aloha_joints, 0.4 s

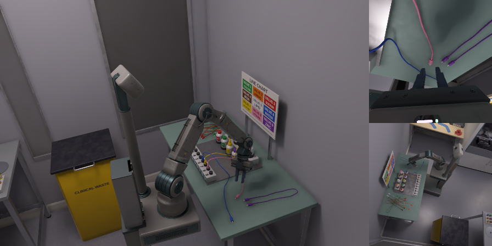R joints -39 42 -24 106 3 56 -29, 470 103 95, -27 -32 -91, 70 -71 4, 25. Torso joints 583. Base. Camera -50 -1080 1295, 16 83 -53, 97 -24 -9
[-0.674, 0.730, -0.422, 1.848, 0.059, 0.981, -0.513, 0.23, 0.583, 0.000, 0.000, 0.000]

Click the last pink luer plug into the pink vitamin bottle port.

[-0.668, 0.938, -0.443, 1.591, 0.038, 1.338, -0.496, 0.23, 0.582, 0.000, 0.000, 0.000]
